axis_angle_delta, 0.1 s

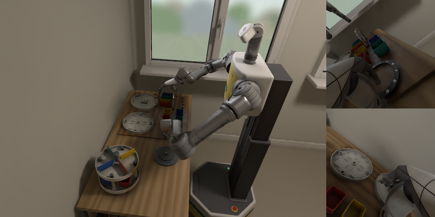R 509 -293 196, 0 0 -100, 100 1 0, 104, tips 9 -10 133, 25 112 135, 6 113 135, -11 113 131. L 467 -9 31, 0 -5 -100, 1 100 -5, 20, tips 16 -26 122, 17 -76 123, 7 -47 80, -11 -44 71. Base. Camera 394 1145 1129, 9 -80 -59, -99 -12 2

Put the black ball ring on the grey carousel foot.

right position: 0.0 0.0 0.0; thumb: 0.0 0.0 0.0; index: 0.0 0.0 0.0; middle: 0.0 0.0 0.0; ring: 0.0 0.0 0.0
left position: 0.0 0.7 -1.5; rotation: 0.13 -0.14 -0.98 0.3; gripper: 1.3; thumb: 0.1 -1.0 -0.3; index: 0.1 0.9 -0.3; middle: 0.0 0.0 0.0; ring: 0.0 0.0 -0.1
base: 0.0 0.0 0.0
